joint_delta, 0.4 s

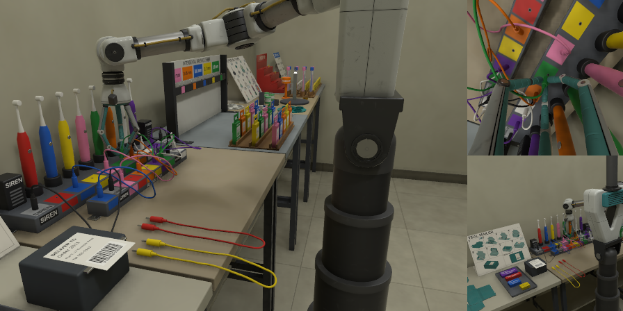R joints 71 36 -83 77 75 -82 41, 668 -251 69, 0 0 -100, 100 -1 0, 10, tips 0 -11 198, 10 6 198, -9 5 198. Torso joints 432. Base. Camera 45 644 391, 28 -91 -31, -96 -29 -1

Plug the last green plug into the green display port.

R500484500489498499505490t500505499i494496498m507497497 B500500500
